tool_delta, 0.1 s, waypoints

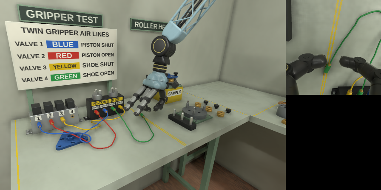R 57 312 698, -11 99 -13, -71 -17 -69, 24, tips 0 -25 157, 30 124 157, 0 22 160, -30 125 157. Camera 369, 2 33 95, 100 -5 0

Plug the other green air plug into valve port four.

R449494507500499501501t500500500i500500500m500500500r500500500
